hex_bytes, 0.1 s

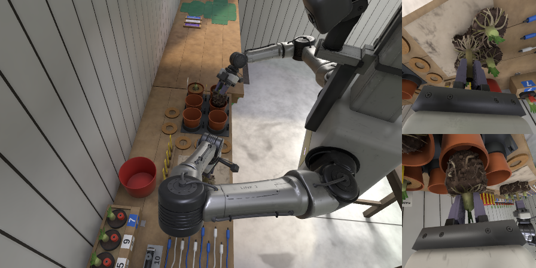R 145 787 968, -44 80 -42, 68 -1 -73, 20. L 72 811 494, 1 100 0, -56 1 -83, 13. Base. Camera 956, 4 76 65, 100 -6 0

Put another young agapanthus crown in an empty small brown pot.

862800882800800800CFD800800800800800800FFF800800800
